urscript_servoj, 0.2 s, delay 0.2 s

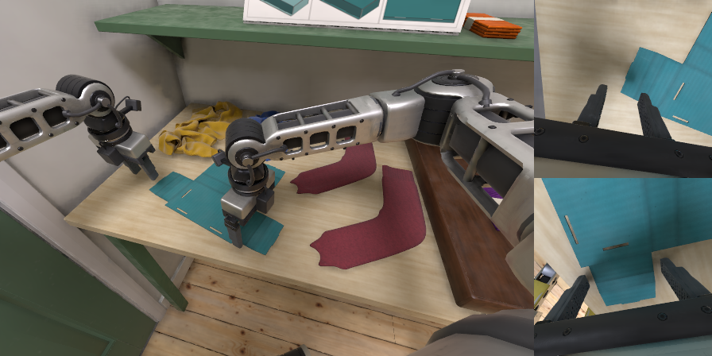R joints 84 31 -98 109 -98 81 38, 389 -83 22, 0 0 -100, 65 -76 0, 100. L joints 85 23 -89 65 -97 78 2, 591 134 59, 15 -7 -99, -64 -77 -5, 44. Torso joints 353. Base. Head -19 45. Camera 117 -26 429, 68 -23 -70, -32 -95 0
servoj([1.4715, 0.5387, -1.7121, 1.8952, -1.7151, 1.4158, 0.6616]) # right
rq_move(24) # right
servoj([1.4784, 0.4090, -1.5521, 1.1263, -1.6925, 1.3583, 0.0314]) # left
rq_move(153) # left
set_torso([0.353])
set_base([0.000, 0.000, 0.0000])
set_head([-0.3229, 0.7778])

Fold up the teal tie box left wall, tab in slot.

servoj([1.4526, 0.5367, -1.7243, 1.8878, -1.7382, 1.3992, 0.6604]) # right
servoj([1.4709, 0.3536, -1.5788, 1.0355, -1.6309, 1.4889, -0.0667]) # left
set_base([0.000, 0.000, 0.0003])
set_head([-0.3241, 0.7772])
